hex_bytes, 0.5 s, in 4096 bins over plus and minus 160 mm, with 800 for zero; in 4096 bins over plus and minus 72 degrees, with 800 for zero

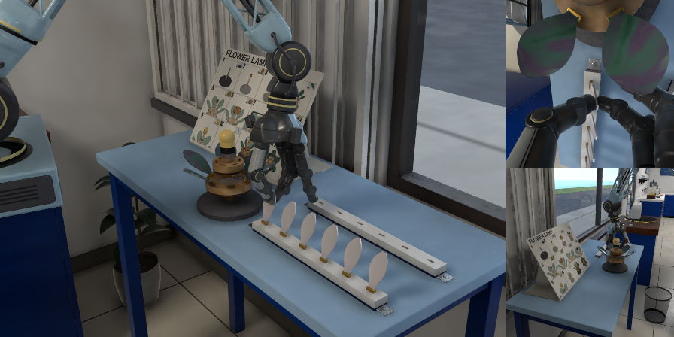R 20 550 1130, -15 97 -19, 79 24 57, 0, tips 0 -2 172, 30 51 178, 0 18 176, -30 99 176. Base. Camera 640, -1 40 92, 100 3 0

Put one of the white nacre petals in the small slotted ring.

7C9802667800800800FFF800800800800800800800800800800800800800800800
